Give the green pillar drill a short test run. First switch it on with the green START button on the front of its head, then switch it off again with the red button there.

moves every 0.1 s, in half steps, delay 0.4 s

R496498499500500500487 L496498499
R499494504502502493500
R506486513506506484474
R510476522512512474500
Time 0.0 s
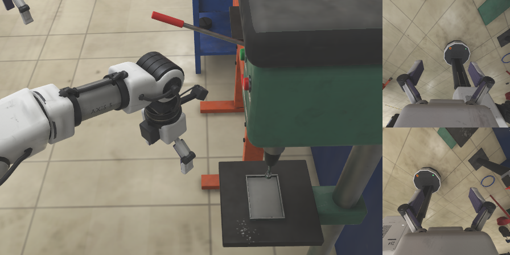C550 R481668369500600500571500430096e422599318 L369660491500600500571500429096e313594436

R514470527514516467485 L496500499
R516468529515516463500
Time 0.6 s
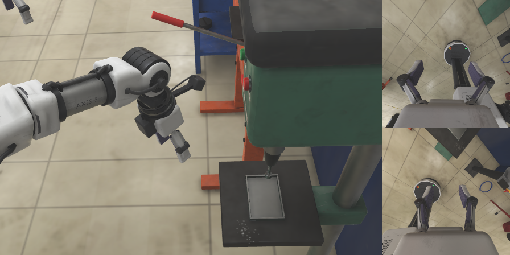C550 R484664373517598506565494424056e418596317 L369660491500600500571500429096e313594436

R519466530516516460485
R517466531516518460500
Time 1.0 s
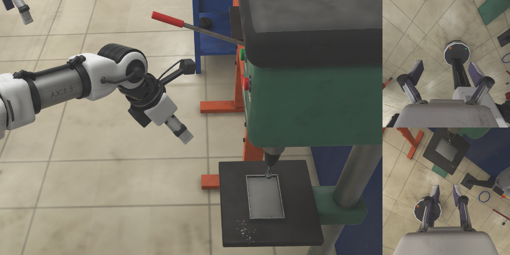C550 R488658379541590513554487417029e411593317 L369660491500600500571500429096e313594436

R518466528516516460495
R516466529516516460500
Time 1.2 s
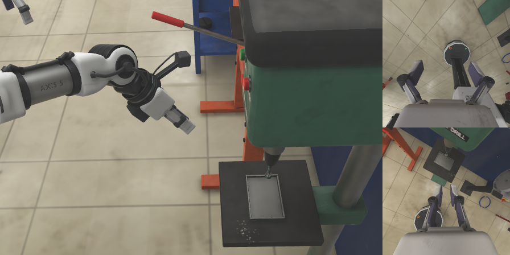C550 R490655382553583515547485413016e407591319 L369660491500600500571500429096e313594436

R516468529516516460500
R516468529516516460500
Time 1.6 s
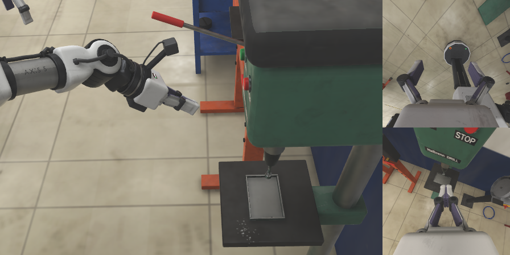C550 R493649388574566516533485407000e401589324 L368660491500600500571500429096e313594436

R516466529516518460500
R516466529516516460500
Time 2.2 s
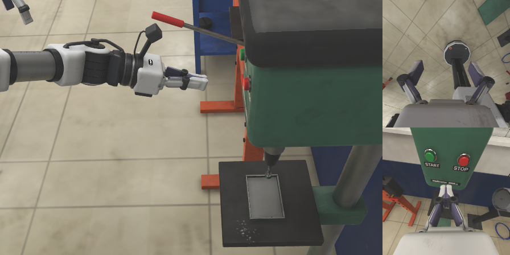C550 R499641396594532509513492401000e397590338 L368660491500600500571500429096e313594436

R501492502504504491500
hold
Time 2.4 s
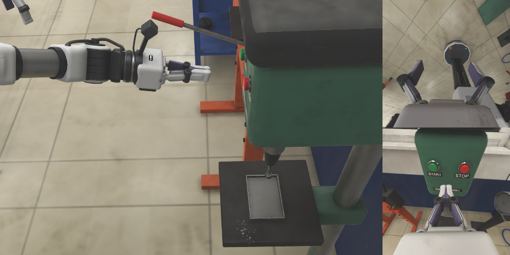C550 R500638399598520506507495400000e396591344 L368660492500600500571500429096e313594436

hold
hold
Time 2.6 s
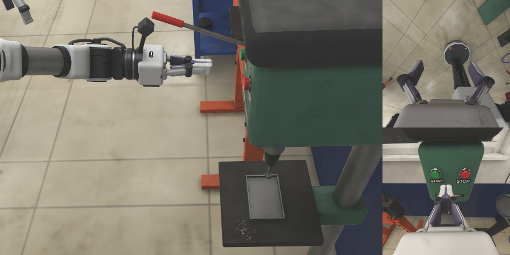C550 R501636401599511503503499400000e397593348 L368660492500600500571500429096e313594436

R499498498
hold
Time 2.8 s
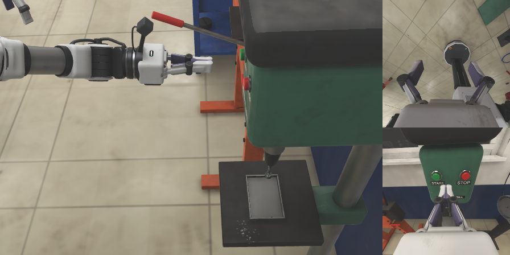C550 R501635402600509502502500400000e397594350 L368660492500600500571500429096e313594436

R508498506
R519500518
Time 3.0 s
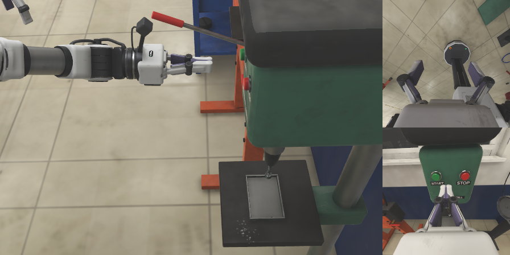C550 R501635401600508502502500400000e397594350 L368660491500600500571500429096e313594436

R535500528
R546502533
R549500528
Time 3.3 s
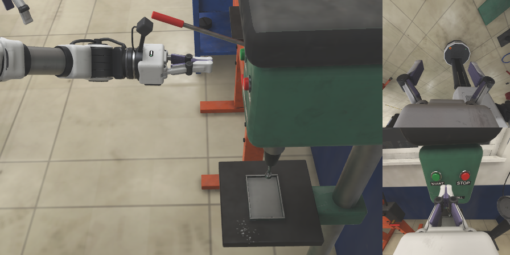C550 R501635401600508502502500400000e397594350 L368660492500600500571500429096e313594436

R545500521
R536498509
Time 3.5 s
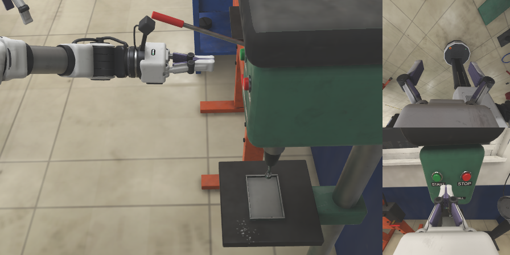C550 R503635403600509502502500400000e399595351 L368660491500600500571500430096e313594436

R527496501
R522496496
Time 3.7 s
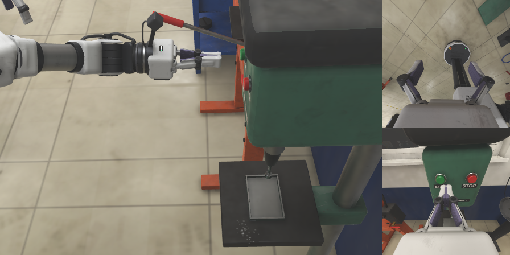C550 R507635406600509502502500400000e402597354 L368660491500600500571500429096e313594436

R518496497
R512498499
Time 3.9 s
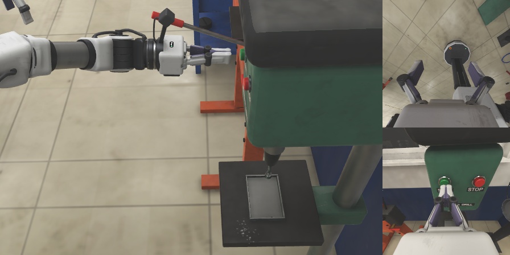C550 R512636409600509502502500400000e406600356 L369660492500600500571500429096e313594436

R508500500
R500500500
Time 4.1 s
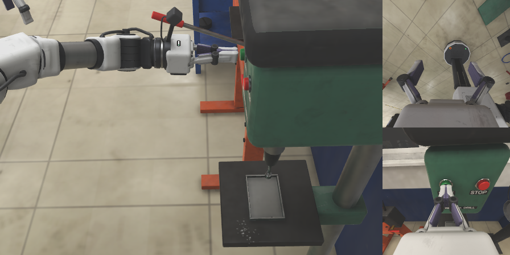C550 R515636409600509502502500400000e409601356 L369660492500600500571500429096e313594436

R483500498
R468500490
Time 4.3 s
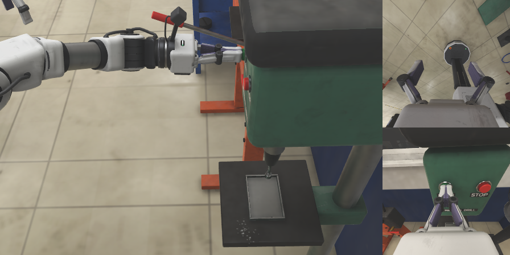C550 R517635409600509502502500400000e410602356 L368660491500600500571500429096e313594436

R458500474
R459496449
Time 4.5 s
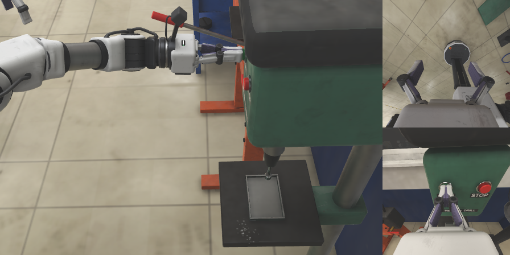C550 R517635409600509502502500400000e411602356 L368660491500600500571500430096e313594436

R467496424
R485496409
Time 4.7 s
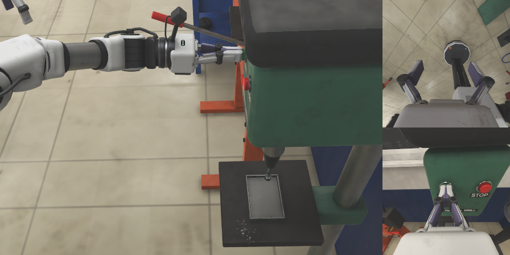C550 R516635409600508502502500400000e410602356 L368660492500600500571500429096e313594436

R502500408
R513502426
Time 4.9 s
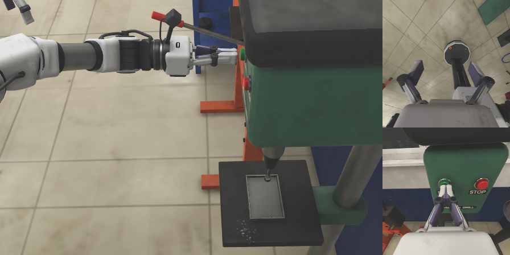C550 R513636408600508503503500400000e407600354 L369660492500600500571500429096e313594436

R518502452
R512498476
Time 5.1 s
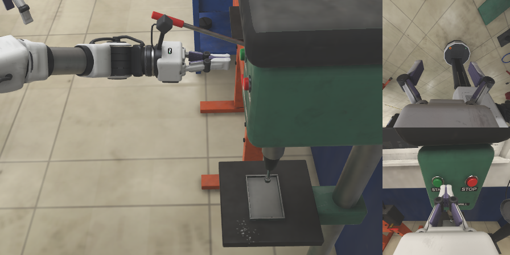C550 R510635402600508503503500400000e405596349 L368660492500600500571500429096e313594436

R504496491500502500500
hold
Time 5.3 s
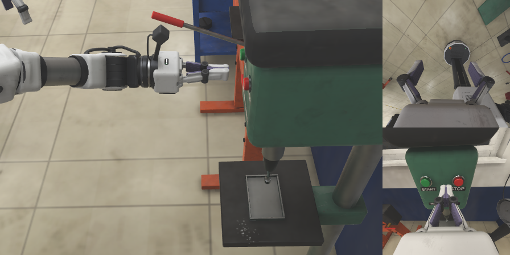C550 R510635393600508503503500400000e406594341 L368660491500600500571500430096e313594436

hold
hold
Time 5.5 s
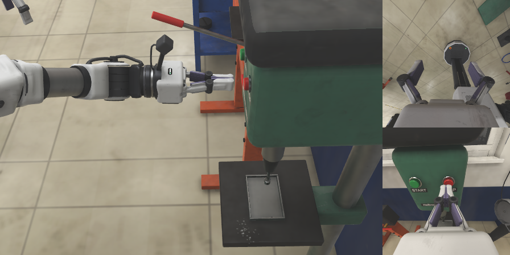C550 R512636388600509503503500400000e409594336 L369660491500600500571500429096e313594436

hold
hold
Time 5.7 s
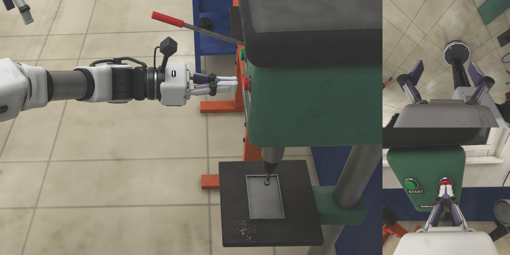C550 R513636387600509503503500400000e410594334 L369660491500600500571500429096e313594436

R496498499
hold
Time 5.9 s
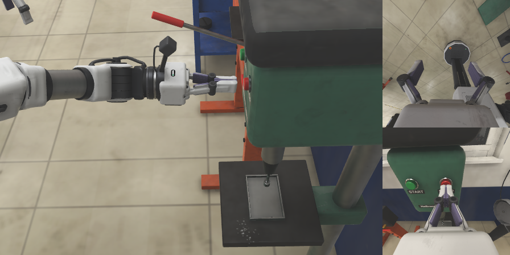C550 R513635387600509502502500400000e410594335 L368660491500600500571500429096e313594436

R495496497
hold
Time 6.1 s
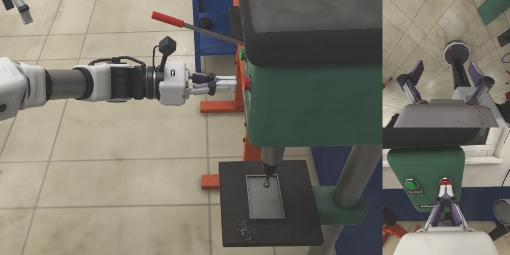C550 R513635387600509502502500400000e410594335 L368660491500600500571500429096e313594436

hold
hold
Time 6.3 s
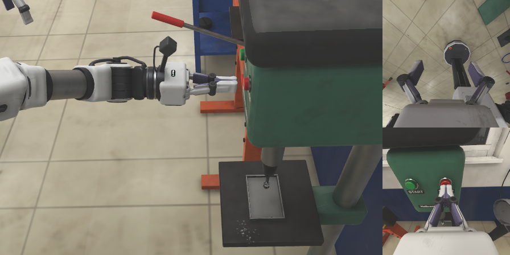C550 R513635387600509502502500400000e410594335 L369660491500600500571500429096e313594436

hold
hold
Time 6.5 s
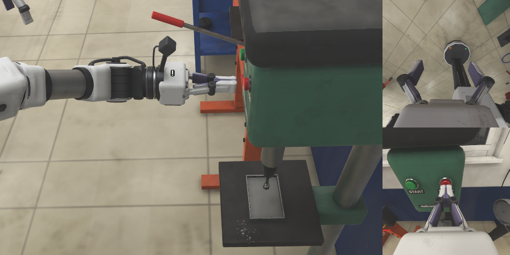C550 R512635387600509502502500400000e409594335 L369660491500600500571500429096e313594436

R498498499
R506498498
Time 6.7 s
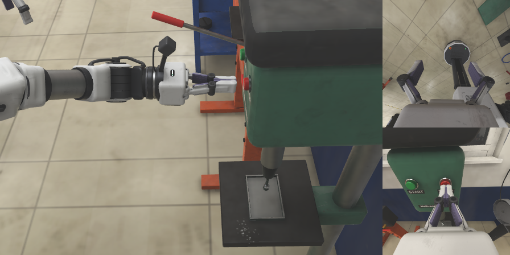C550 R512635387600509502502500400000e409594334 L368660491500600500571500429096e313594436

R516498498
R520498499
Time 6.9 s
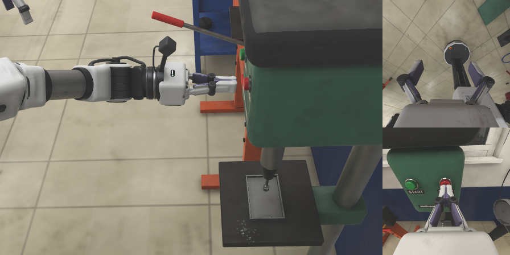C550 R512635387600509502502500400000e409594334 L369660491500600500571500429096e313594436

R520500499
R516498500
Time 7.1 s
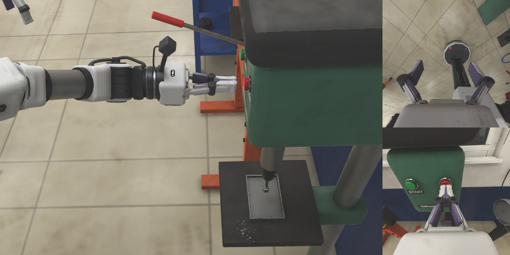C550 R513635387600509502502500400000e409594334 L369660491500600500571500430096e313594436

R512498499
hold
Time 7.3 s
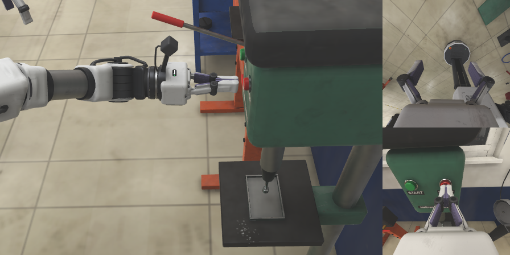C550 R514635387600509502502500400000e411594334 L368660491500600500571500429096e313594436

hold
R491498498
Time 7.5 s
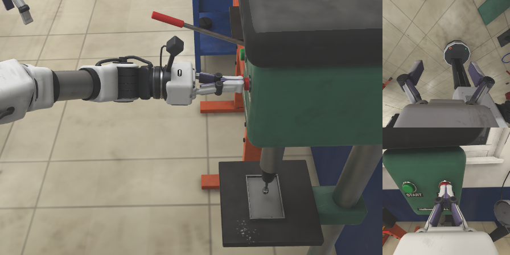C550 R516635387600509502502500400000e412595334 L369660491500600500571500429096e313594436

R473498499500500500514
R444498499
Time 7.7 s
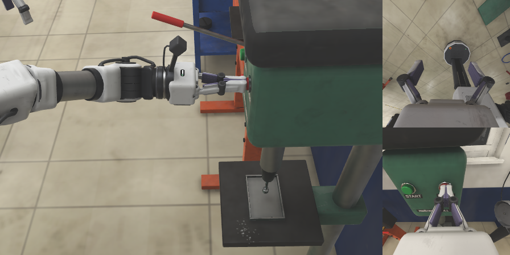C550 R517635387600509502502500400000e413596334 L368660491500600500571500429096e313594436

R421498499500500500540
R401496500500500500540
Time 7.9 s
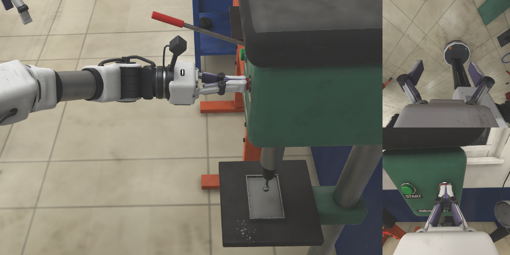C550 R517635387600509502502500400000e414596335 L368660491500600500571500429096e313594436

R394494500500500500540
R403496502500500500540
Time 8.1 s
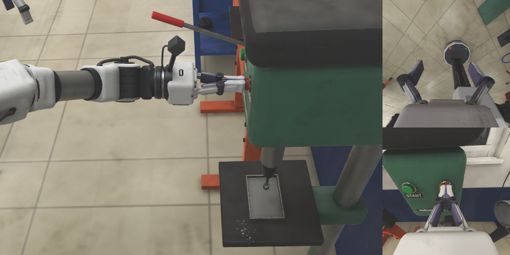C550 R516635387600509502502500400000e412595334 L369660492500600500571500429096e313594436

R419498501500500500535
R446500500
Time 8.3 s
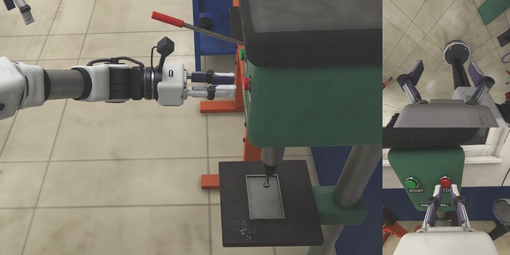C550 R510636387600509502502500400033e407593335 L369660491500600500571500429096e313594436

R468500498
R486500495
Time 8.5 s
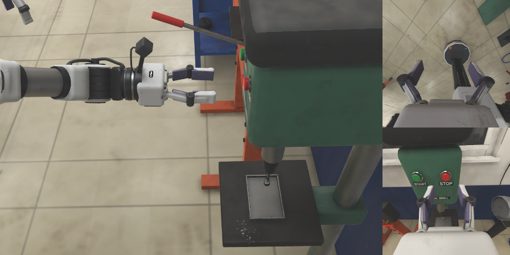C550 R500635386600508502502500400061e398590336 L368660491500600500571500430096e313594436

hold
hold
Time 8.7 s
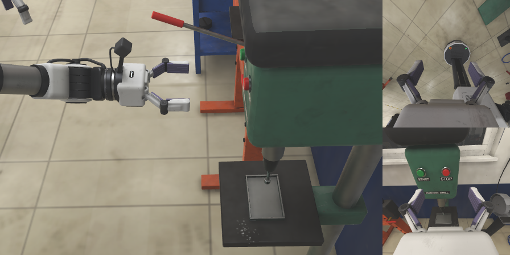C550 R491635387600508502502500400096e390588338 L368660491500600500571500430096e313594436

hold
L498498499
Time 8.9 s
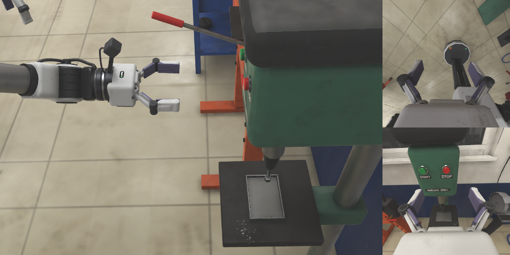C550 R488635387600508502502500400096e386587339 L368660492500600500571500429096e313594436

hold
hold
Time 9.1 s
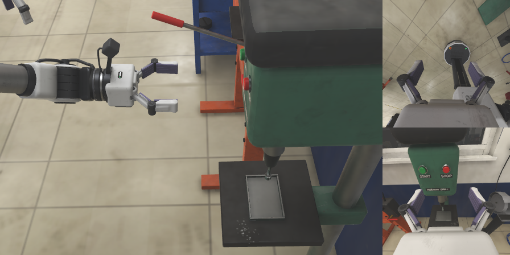C550 R488635386600508502502500400096e386587339 L368660492500600500571500429096e313594436

hold
hold
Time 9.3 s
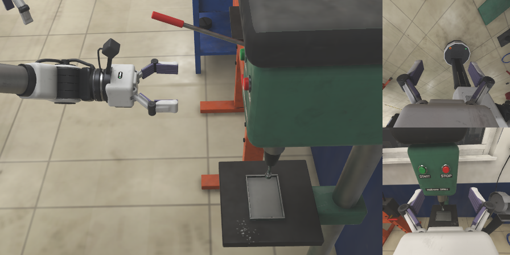C550 R488635386600509502502500400096e386587339 L368660491500600500571500429096e313594436

hold
hold
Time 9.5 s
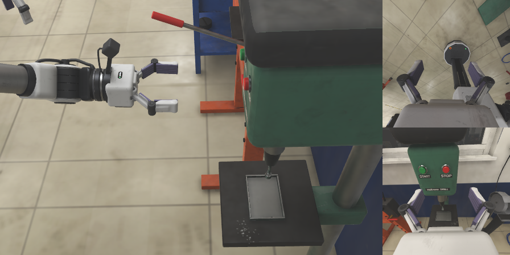C550 R488635386600509502502500400096e386587339 L368660492500600500571500429096e313594436

hold
hold
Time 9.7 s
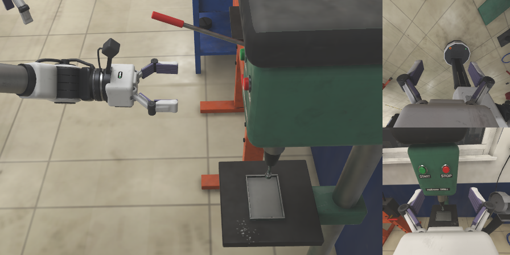C550 R488635386600509502502500400096e386587339 L368660492500600500571500429096e313594436

hold
hold
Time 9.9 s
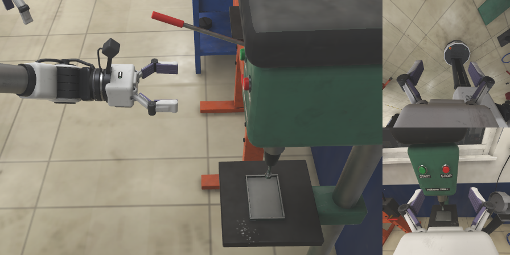C550 R488635386600509502502500400096e386587339 L368660492500600500571500430096e313594436

done
